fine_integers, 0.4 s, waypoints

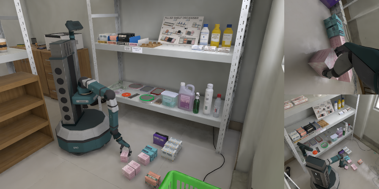R 454 -288 53, -6 -38 -92, 99 -15 0, 55, tips 15 12 125, 21 81 126, 4 83 126. Base. Camera 683 -1653 1253, -4 92 -40, 100 4 -1
45389,-28838,5319,21626,18651,-4315,5497,1521,1195,12469,2135,8128,12563,418,8254,12555,0,0,0

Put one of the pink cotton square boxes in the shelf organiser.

45367,-28832,5336,21628,18651,-4315,3535,1521,1995,12369,2135,7628,12463,418,7709,12452,-5,0,-1
